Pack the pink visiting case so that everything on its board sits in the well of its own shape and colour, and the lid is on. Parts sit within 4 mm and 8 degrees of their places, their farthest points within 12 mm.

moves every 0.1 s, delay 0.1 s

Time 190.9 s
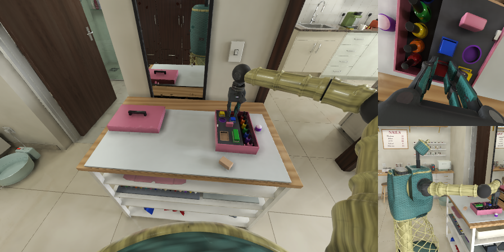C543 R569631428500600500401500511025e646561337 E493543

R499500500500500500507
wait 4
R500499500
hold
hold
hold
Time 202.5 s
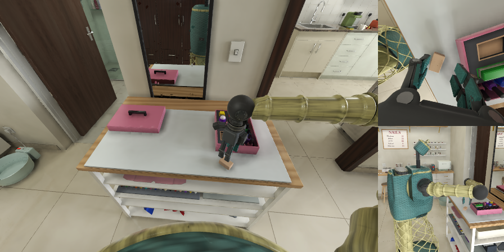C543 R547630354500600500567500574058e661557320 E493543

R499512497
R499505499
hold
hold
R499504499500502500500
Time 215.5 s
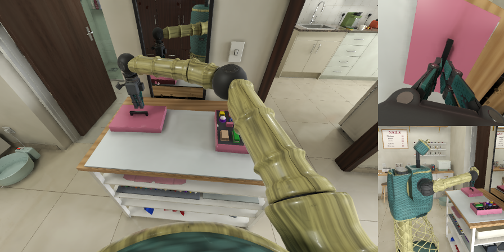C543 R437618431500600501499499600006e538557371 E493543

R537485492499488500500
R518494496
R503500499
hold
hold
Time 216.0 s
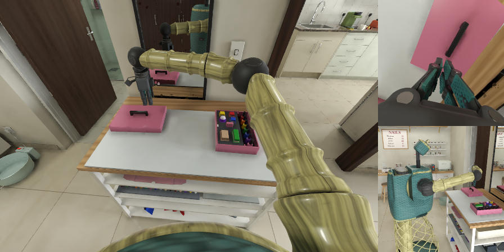C543 R449613429500600500486500599007e555552371 E493543

hold
R497495500500501500500
R491491501500502500539
R479490504500506500500
R469495507500510500500
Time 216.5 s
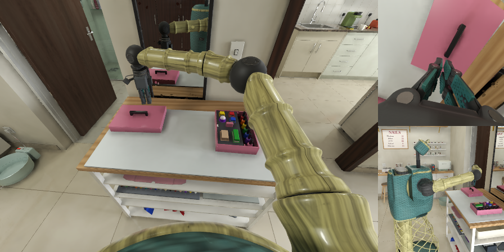C543 R446610429500600500489500599011e552551371 E493543

R464507508500511500500
R467519507500510500500
R479527504501507500500
R490529502
R496523501501501500500
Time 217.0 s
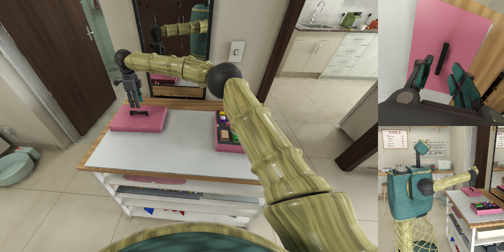C543 R432618433500600500505500600046e534555370 E493543

R499514500
R500506500
hold
hold
hold
R499504500
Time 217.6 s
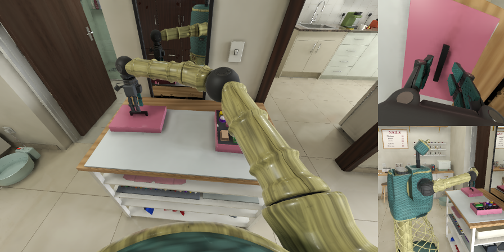C543 R431623433500600500506500600046e532559370 E493543

R499508500
R500514500
R500517500
R500516500
R500513500
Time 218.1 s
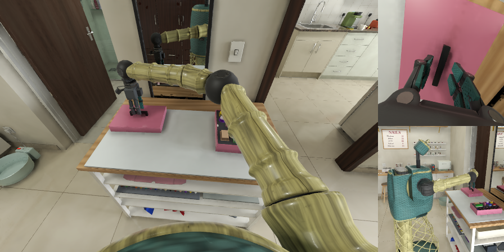C543 R431629433500600500506500600046e532562371 E493543

R500509499
R500505499
R500502500
R500500500500500500463
hold
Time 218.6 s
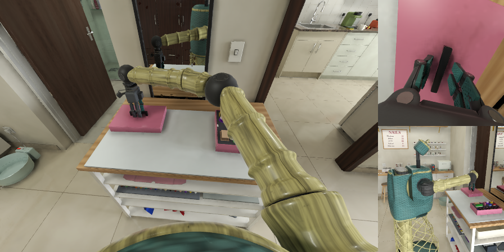C543 R431633433500600500506500600046e532564371 E493543

hold
R500500500
hold
hold
R500494500
R502487499500499500500
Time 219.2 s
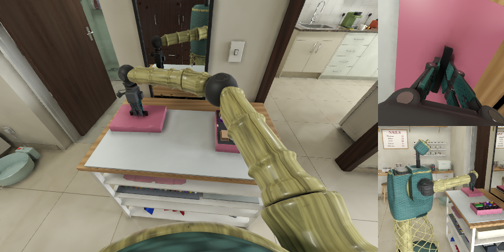C543 R431633433500600500506500600015e532564371 E493543

R507475498500497500500
R514467497500496500500
R525462495500493500500
R536465492500489500500
R545471491499486500500
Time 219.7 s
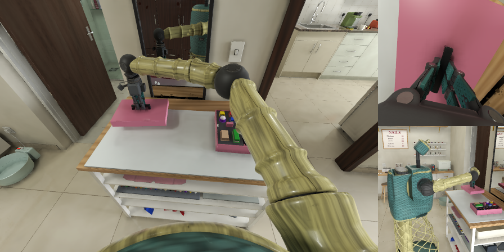C543 R439619431500600501496499600015e540557371 E493543

R549478490499485500500
R550484490499485500500
R551488489499484500500
R552491489499484500500e555500495
R553492489499484500500
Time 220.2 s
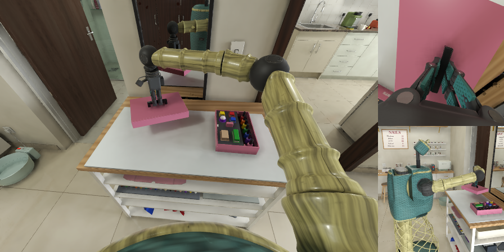C543 R462610426500600500470500595015e569550371 E493543

R554495489499484500500
R553497489500484500500
R553498488500484499500
R553498488499484499500
R552498489499484500500
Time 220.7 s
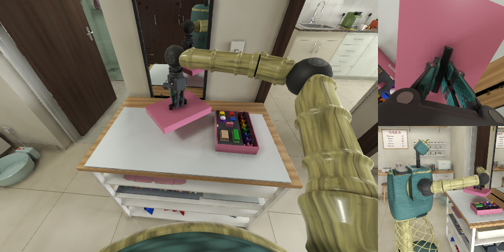C543 R491609420500600501443499582015e597550365 E493543

R552499489499484500500e547506481
R553499489500484500500e545508480
R553499489500484500500e546508477
R553498489499484500500
R552498488499484499500
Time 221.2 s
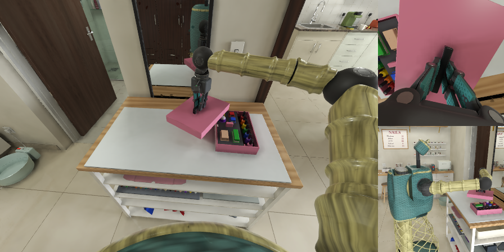C543 R522608413499600500418499558015e623553353 E493543

R552499489500484499500
R552499489500484500500
R553499489499484500500e540509468
R552499489499484500500e536511469
R548502490500486499500
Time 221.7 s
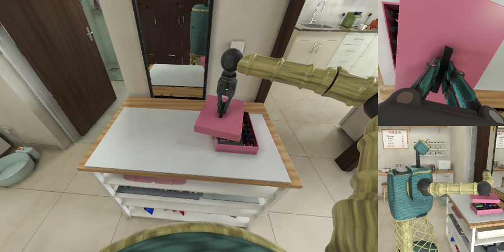C543 R548609407499600500405499532015e645556337 E493543

R541505490500488499500
R529511493500491500500
R516517496500495500500
R506516499
R501510500
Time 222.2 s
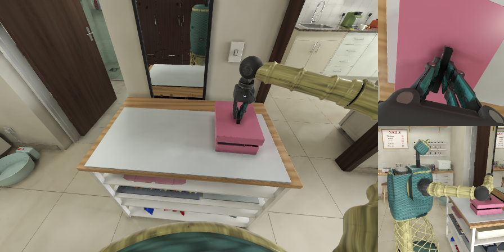C543 R567616402500600500401500512015e658561324 E493543

hold
R499500499
hold
hold
hold
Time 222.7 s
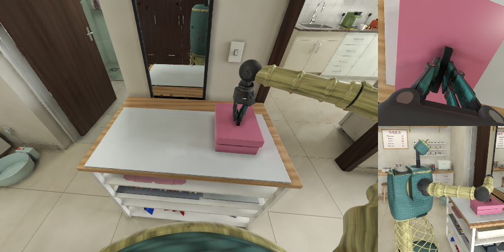C543 R567618403500600500401500513015e658562324 E493543

hold
R498497499
hold
hold
R499498500
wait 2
R499499499
R499501498500499500500
R499503498
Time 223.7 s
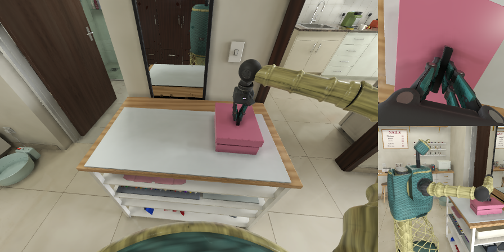C543 R567618403500600500401500513015e658562325 E493543

R499503499
R499503499
R499503499
R500503499
R500503500
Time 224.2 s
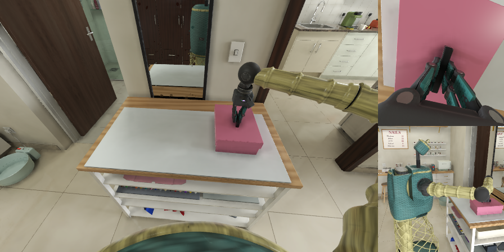C543 R567620402500600500401500512015e658563324 E493543

R499503500
R499502499
R499501499
hold
hold
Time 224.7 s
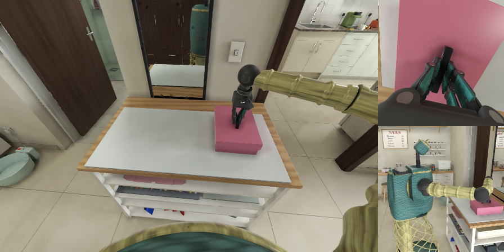C543 R567622402500600501401500512015e658563324 E493543

R499502500
R499505500499500500500
R499508500
R499511500
R499514500
R499517499
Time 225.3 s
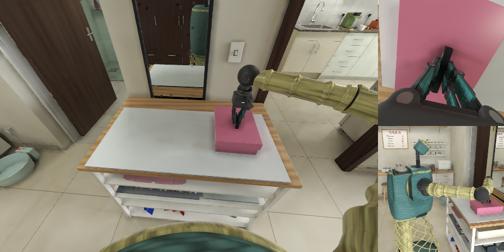C543 R567622403500600501401500512015e658564325 E493543

R499518499
R500519500
R500519500
R500519500
R499519500
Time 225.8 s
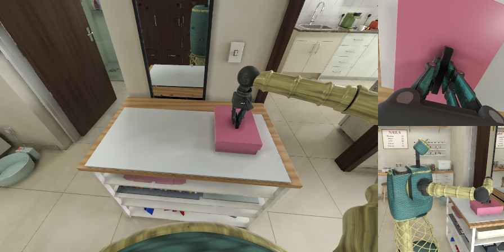C543 R567623403500600501401500512015e658564325 E493543

hold
R500518500
R500518500
R500517500
hold
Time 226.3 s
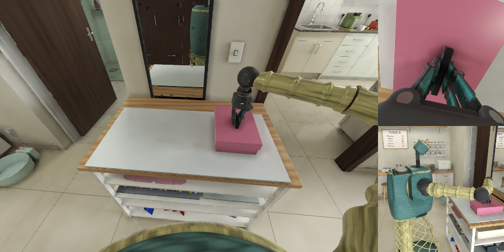C543 R567624403500600501401500512015e658564325 E493543

hold
R500512500
R500509500
R500507500
R499504500
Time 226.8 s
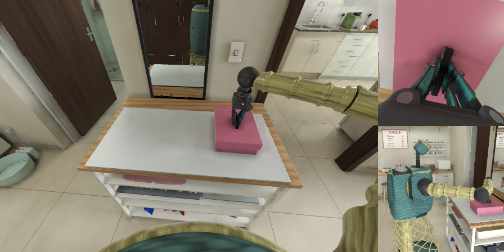C543 R567624403500600501401500512015e658564325 E493543

hold
hold
R500499500500500500500
hold
hold
hold
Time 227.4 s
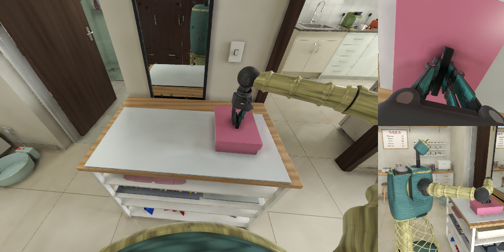C543 R567624402500600501401500512015e658564324 E493543

R499498499
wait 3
R500500500500500500510
R500500500500500500507
hold
hold
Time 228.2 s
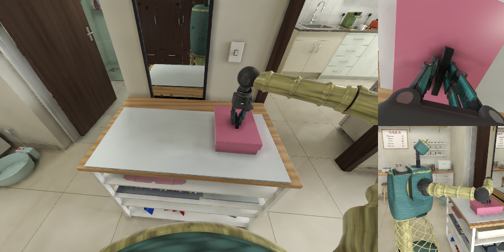C543 R567624402500600501401500512022e658564324 E493543

R499500499
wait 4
R500500500
R500500500499500500500
hold
hold
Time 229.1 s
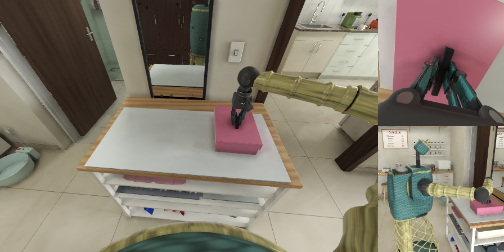C543 R567624402500600500401500512022e658564324 E493543

R500498500500500500540
R500493500500500500540
R499478500500500500540
R499464500500500500540
R499454500500500499540
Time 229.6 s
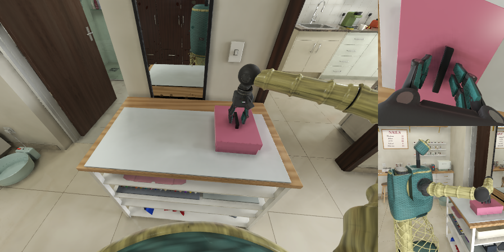C543 R567620402500600500401500512063e658562324 E493543

R499451500500500499540e497486501
R499456500500500500540
R500466500500500500540
R500477500500500500532
R499486499
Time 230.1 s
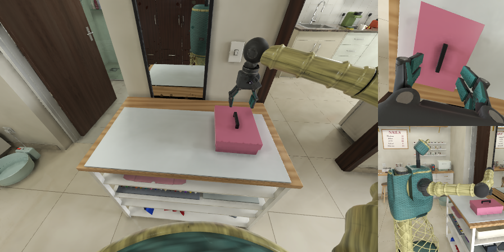C543 R567597402500600500401500512097e657554324 E493543

R499493500
hold
hold
hold
hold
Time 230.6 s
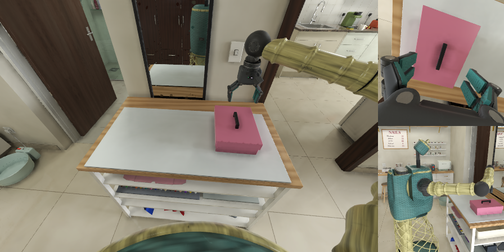C543 R567593402500600500401500512105e656553324 E493543

hold
hold
hold
hold
hold
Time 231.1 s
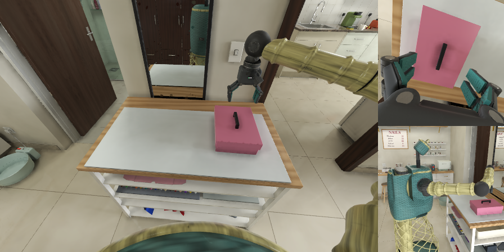C543 R567593402500600500401500512105e656553324 E493543

done
